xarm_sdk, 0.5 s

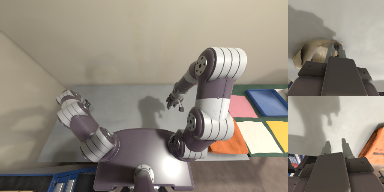R 333 -203 1033, 0 0 -100, 35 -94 0, 38. L 413 544 814, 1 0 -100, -13 -99 0, 15. Base. Head 0 57. Camera 12 1 1678, 54 0 -84, 0 -100 0
right.set_servo_cartesian([333.4, -202.6, 1033.4, 179.9, 0.0, 20.7])
right.set_gripper_position(342)
left.set_servo_cartesian([412.9, 543.5, 813.6, -179.8, -0.4, -7.5])
left.set_gripper_position(132)
base.move(0.0, 0.0, 0.0)
head.move(0.0, 57.3)

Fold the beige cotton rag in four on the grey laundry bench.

right.set_servo_cartesian([333.5, -202.5, 1033.6, 180.0, 0.0, 20.7])
left.set_servo_cartesian([412.9, 548.1, 811.4, -179.4, -0.2, -7.5])
left.set_gripper_position(40)
